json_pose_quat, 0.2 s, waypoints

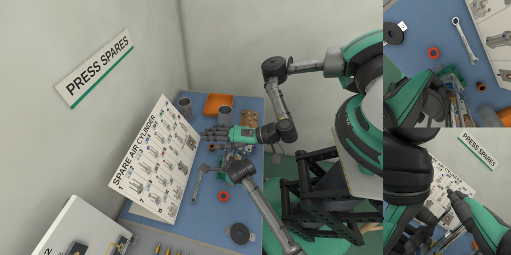R 460 66 152, 45 2 -90, 90 0 45, 30, tips 55 104 74, 27 143 97, 4 153 101, -18 144 98, -40 123 85. L 436 77 98, 12 -90 -41, 5 -41 91, 0, tips 21 -44 80, 17 -49 125, 6 -44 75, -10 -40 66, -22 -39 60. Base. Camera 426 465 729, 25 -63 -74, -96 -26 -10
{"right": {"position": [0.460, 0.066, 0.152], "rotation": [0.155, 0.688, 0.689, 0.169], "gripper": 0.030, "thumb": [0.055, 0.104, 0.074], "index": [0.027, 0.143, 0.097], "middle": [0.004, 0.153, 0.101], "ring": [-0.018, 0.144, 0.098], "little": [-0.040, 0.123, 0.085]}, "left": {"position": [0.436, 0.077, 0.098], "rotation": [0.540, 0.839, 0.055, 0.034], "gripper": 0.000, "thumb": [0.021, -0.044, 0.080], "index": [0.017, -0.049, 0.125], "middle": [0.006, -0.044, 0.075], "ring": [-0.010, -0.040, 0.066], "little": [-0.022, -0.039, 0.060]}, "base": [0.000, 0.000, 0.000]}

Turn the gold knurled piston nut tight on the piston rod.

{"right": {"position": [0.459, 0.065, 0.143], "rotation": [0.160, 0.685, 0.690, 0.172], "gripper": 0.029, "index": [0.026, 0.143, 0.097], "ring": [-0.018, 0.145, 0.098]}, "left": {"position": [0.427, 0.086, 0.097], "rotation": [0.543, 0.840, 0.020, 0.012], "thumb": [0.022, -0.046, 0.081], "index": [0.017, -0.047, 0.125], "middle": [0.006, -0.043, 0.075], "little": [-0.022, -0.038, 0.060]}}
